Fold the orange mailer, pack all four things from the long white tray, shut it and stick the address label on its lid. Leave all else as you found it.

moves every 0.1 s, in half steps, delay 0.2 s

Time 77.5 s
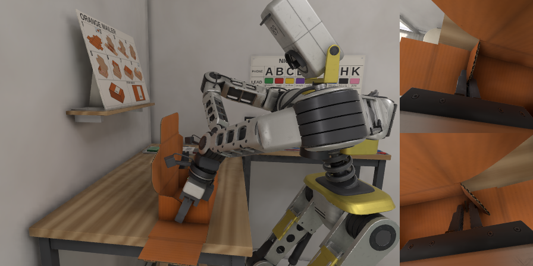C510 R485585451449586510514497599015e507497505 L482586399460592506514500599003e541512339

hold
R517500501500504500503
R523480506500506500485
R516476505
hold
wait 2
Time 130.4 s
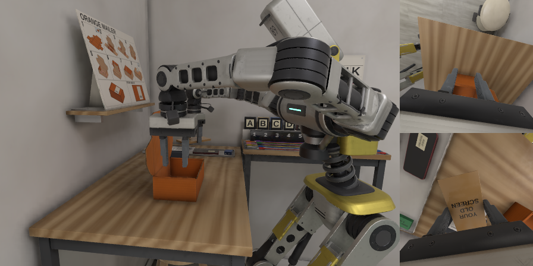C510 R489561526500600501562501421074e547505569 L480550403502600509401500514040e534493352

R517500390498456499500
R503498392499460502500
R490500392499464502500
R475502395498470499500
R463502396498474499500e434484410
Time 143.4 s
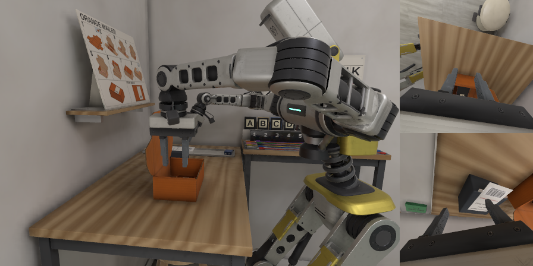C510 R475561542455586479542500409084e568517577 L480550403502600509401500514040e535493352

R428530576503540500500e443484485 Le501500498
R424530572502540501500
R421526572500540503500
R426532569500538500500
R432528561502534501500
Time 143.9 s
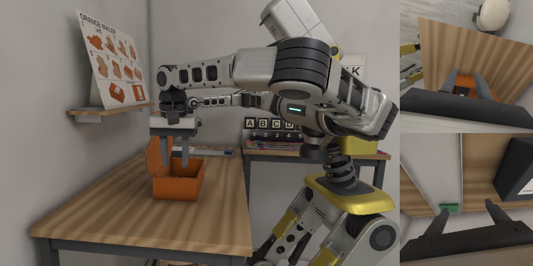C510 R457567564450587497506500400084e556514574 L480550403501600509401500514040e535493352

R444522550502528501500
R467512528502516501500
hold
hold
R500500500500500500500
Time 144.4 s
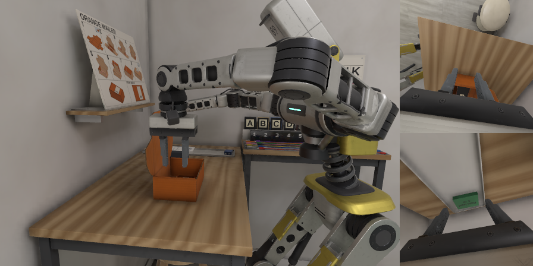C510 R442574579451587510479500402084e540514566 L480550403502600509401500514040e535493352

hold
R498500499
R497504500500500500497
R486526504
R474548510
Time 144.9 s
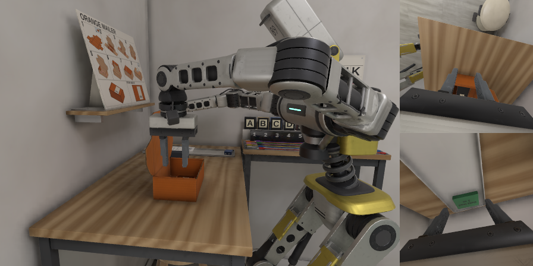C510 R442574579451587511479500402084e539514566 L480550403502600509401500514040e534493352

R471550507
R478538505
R487522503
R494510501500500500487
hold
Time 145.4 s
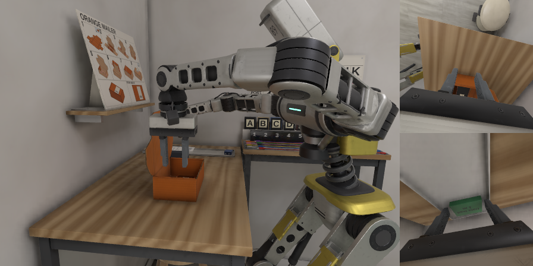C510 R436583580451587510479500402081e532519560 L480550403502600509401500514040e534493352

R500500497500502500479
hold
hold
R500498500
R500492500
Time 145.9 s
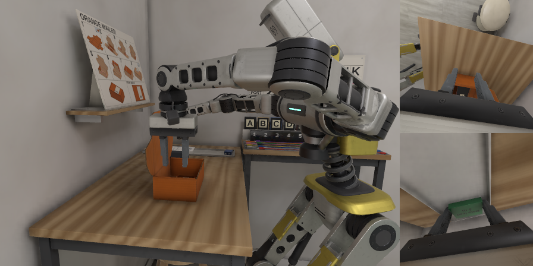C510 R436585580451587511478500403070e531520559 L480550403502600509401500514040e534493352

R500468500
R500448500
R500458500
R500484500
hold
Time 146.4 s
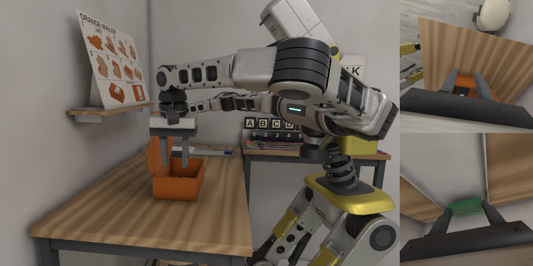C510 R436579580451587511478500403070e532517560 L480550403502600509401500514040e534493352

hold
R524494480
R550490458502496501500
R572480443500486500500e576478549
R579474435498474499500
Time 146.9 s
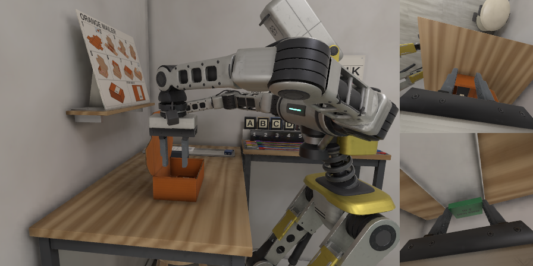C510 R439576577451587511478500402070e534515562 L480550403502600509401500514040e534493352

R582468430498464499500
R584464432498456499500
R583460433498452499500
R579460431500452500500
R575466424500452500500
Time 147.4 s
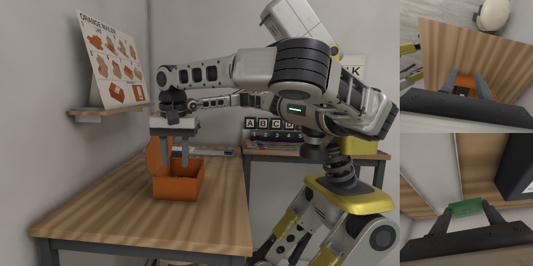C510 R460568560450586497507500400070e556514574 L480550403502600509401500514040e534493352

R568474416500452497500
R556486406500452497500
R546494398498454499500
R542498395498454499500
R540500393500456500500
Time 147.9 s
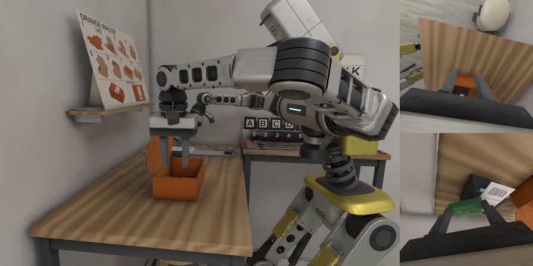C510 R477561538456587477548501412070e568518577 L480550403502600509401500514040e534493352

R540500393500456500500
R542500395498456499500
R539498395498456499500
R532498394500456500500e443476482
R516498392500462500500e426468474
